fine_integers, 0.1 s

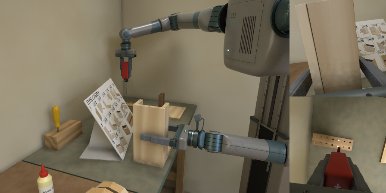R 475 -678 244, 0 -1 -100, -85 53 0, 42. L 461 -56 135, 85 -52 0, -52 -85 0, 104. Base. Camera 641 741 538, -19 -94 -30, -98 20 0
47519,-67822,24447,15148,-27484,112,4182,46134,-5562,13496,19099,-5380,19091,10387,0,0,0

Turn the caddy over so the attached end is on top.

47513,-67812,24548,15148,-27484,113,3143,47983,-6739,13475,19148,-5384,19050,10387,7,-2,1
